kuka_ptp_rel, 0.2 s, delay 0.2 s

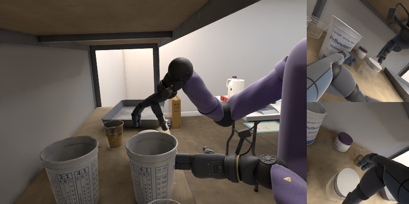R joints 37 35 -15 118 17 -113 49, 495 -349 119, 0 -1 -100, 85 -53 1, 83, tips 17 -11 104, 26 92 107, 7 92 107. L joints 42 -10 -87 86 -35 -58 157, 392 -257 60, 28 -93 -24, -96 -29 0, 83, tips 17 19 100, 26 -100 102, 7 -100 102. Torso joints 411. Camera 509 213 339, -5 -97 -25, -100 6 -4

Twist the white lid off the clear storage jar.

R: PTP_REL {A1 -1.47, A2 -0.17, A3 -0.37, A4 -0.70, A5 -0.86, A6 1.99, A7 0.37}
